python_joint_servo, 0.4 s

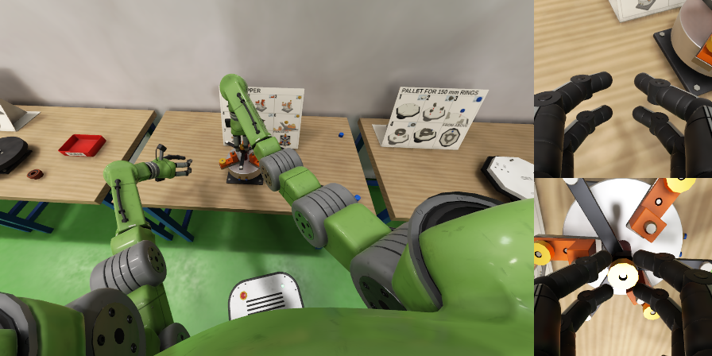R joints -16 57 6 48 58 -145 -96, 662 -25 178, -1 0 -100, -98 18 1, 18, tips 19 -17 146, 18 17 146, -18 17 147, -18 -18 146. L joints 20 -16 97 10 67 -77 44, 641 230 141, 61 -46 -64, -60 -80 0, 19, tips 18 18 147, 18 -18 147, -18 -18 147, -18 18 146. Torso joints 756. Base. Camera 104 -13 740, 55 -12 -83, -21 -98 0
right.servo_j([-0.287, 0.993, 0.102, 0.843, 1.008, -2.522, -1.667])
right.gripper.move(0.018)
right.move_thumb(0.019, -0.017, 0.146)
right.move_index(0.018, 0.017, 0.146)
right.move_middle(-0.018, 0.017, 0.147)
right.move_ring(-0.018, -0.018, 0.146)
left.servo_j([0.351, -0.281, 1.690, 0.166, 1.170, -1.350, 0.774])
left.gripper.move(0.019)
left.move_thumb(0.018, 0.018, 0.147)
left.move_index(0.018, -0.018, 0.147)
left.move_middle(-0.018, -0.018, 0.147)
left.move_ring(-0.018, 0.018, 0.146)
torso.move(0.756)
base.move(0.000, 0.000, 0.000)

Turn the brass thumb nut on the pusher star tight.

right.servo_j([-0.289, 1.019, 0.034, 0.895, 1.016, -2.540, -2.480])
right.gripper.move(0.014)
right.move_thumb(0.019, -0.014, 0.146)
right.move_index(0.018, 0.014, 0.146)
right.move_middle(-0.018, 0.013, 0.146)
right.move_ring(-0.018, -0.015, 0.146)
left.gripper.move(0.020)
left.move_middle(-0.018, -0.018, 0.146)
